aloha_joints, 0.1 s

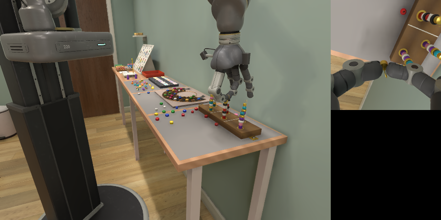R joints -58 53 -45 105 -106 -53 104, 557 242 940, 3 9 -100, 35 93 10, 4, tips 0 -17 158, 30 95 176, 0 11 161, -30 95 176. Torso joints 878. Base. Camera 693 -368 1138, -49 79 -36, 86 51 -3
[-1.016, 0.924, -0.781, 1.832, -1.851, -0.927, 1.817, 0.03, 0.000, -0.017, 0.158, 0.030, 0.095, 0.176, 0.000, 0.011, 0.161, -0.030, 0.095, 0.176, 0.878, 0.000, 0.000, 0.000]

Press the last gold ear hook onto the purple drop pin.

[-1.033, 0.976, -0.806, 1.752, -1.837, -0.953, 2.152, 0.00, 0.000, -0.012, 0.156, 0.030, 0.095, 0.176, 0.000, 0.002, 0.156, -0.030, 0.095, 0.176, 0.878, 0.000, 0.000, 0.001]
